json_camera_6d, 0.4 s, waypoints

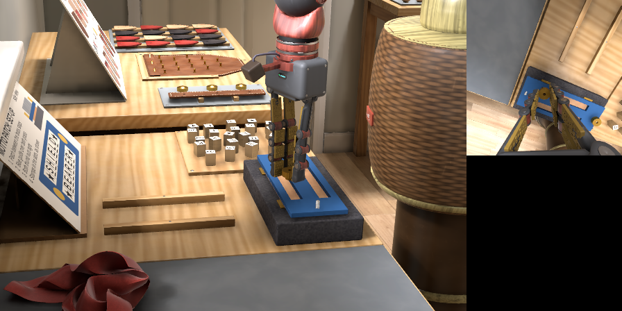R 91 16 1227, -2 93 37, -59 -31 75, 24. Camera 555, 1 -93 -36
{"arm": {"position": [0.091, 0.016, 1.227], "rotation": [-0.810, 0.200, -0.551, -0.585, -0.308, 0.750], "gripper": 0.024}}

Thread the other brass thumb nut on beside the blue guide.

{"arm": {"position": [0.131, 0.043, 1.201], "rotation": [-0.742, 0.237, -0.627, -0.670, -0.282, 0.686], "gripper": 0.018}}
